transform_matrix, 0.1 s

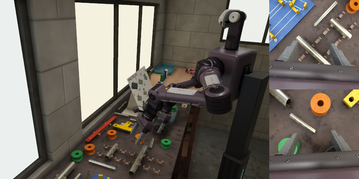R 319 272 93, 15 42 -90, 94 -33 1, 76. L 235 549 191, 21 42 -88, 89 -45 0, 76. Base. Camera -395 1213 822, 65 -66 -37, -70 -71 4
right matrix: 0.290 0.945 0.152 0.319 0.848 -0.328 0.417 0.272 0.444 0.008 -0.896 0.093; gripper: 0.076
left matrix: 0.398 0.893 0.212 0.235 0.788 -0.451 0.419 0.549 0.469 0.000 -0.883 0.191; gripper: 0.076
base: 0.000 0.000 0.000

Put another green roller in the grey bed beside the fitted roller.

right matrix: 0.192 0.976 0.104 0.268 0.876 -0.219 0.431 0.277 0.443 0.008 -0.896 0.082
left matrix: 0.376 0.905 0.199 0.227 0.797 -0.426 0.428 0.557 0.472 -0.003 -0.882 0.184
